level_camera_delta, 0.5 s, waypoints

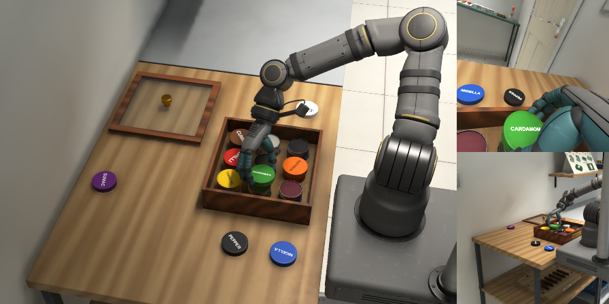R 66 977 886, 21 91 -35, -78 -5 -62, 51, tips 13 6 104, 18 70 105, 4 69 105. Base. Camera 1887, 0 72 70, 100 1 0

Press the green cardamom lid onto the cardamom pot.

R493517497508500492485t501523497i500486498m500494499 B500500500
